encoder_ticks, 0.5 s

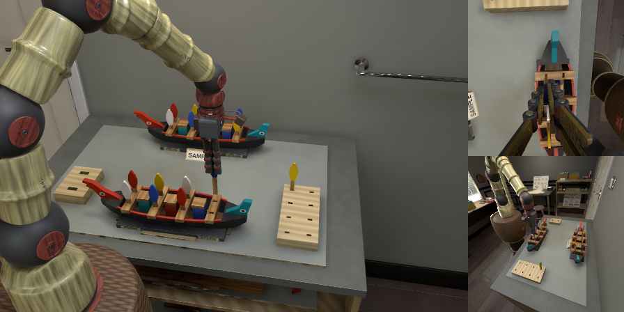R joints 27 7 34 95 0 45 -116, 497 -237 225, -1 0 -100, -100 2 1, 6. Torso joints 318. Base. Camera -439 -461 966, 79 14 -59, 17 -99 -1
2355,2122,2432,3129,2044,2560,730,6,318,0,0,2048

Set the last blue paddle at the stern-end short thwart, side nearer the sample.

2354,2131,2444,3133,2049,2535,729,0,318,0,0,2048
